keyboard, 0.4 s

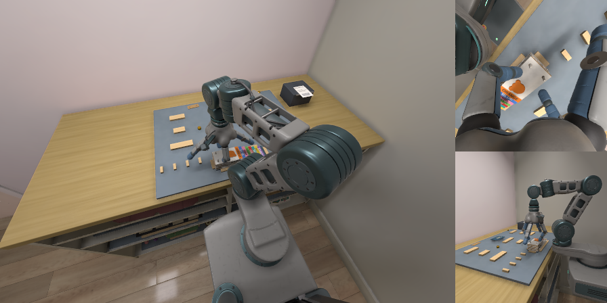R -23 505 378, 0 100 0, -29 0 96, 52, tips 0 -36 157, 124 0 138, 0 35 157, -124 0 138. Base. Head -17 53. Camera 1545, 0 80 60, 100 0 0

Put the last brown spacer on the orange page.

> a38 r1 w79 q17 l1
